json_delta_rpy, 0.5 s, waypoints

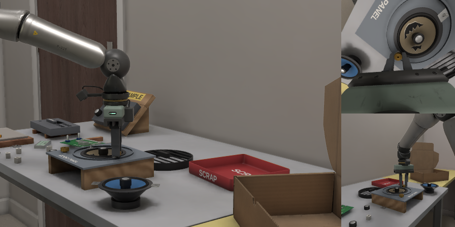R 434 -41 78, 0 0 -100, 63 77 0, 21. Camera -320 -1270 408, 60 79 -16, 80 -60 0

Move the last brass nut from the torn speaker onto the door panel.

{"arm": {"rotation": {"roll": 0.1, "pitch": 0.2, "yaw": 58.8}, "grip": 0.00}}
